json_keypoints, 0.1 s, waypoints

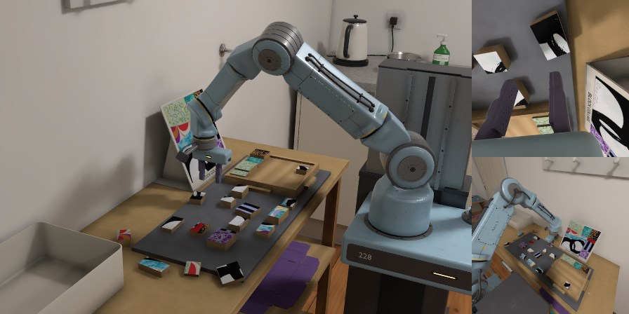R 69 -542 83, 0 0 -100, 1 -100 0, 40. Camera 1424 166 757, -85 -38 -37, -42 91 3
{"arm": {"points": [68.7, -542.5, 203.2, 68.4, -512.6, 83.2, 69.0, -572.1, 83.1]}}

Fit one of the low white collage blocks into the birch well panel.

{"arm": {"points": [128.3, -545.7, 203.2, 129.5, -516.6, 83.0, 129.5, -576.1, 83.3]}}
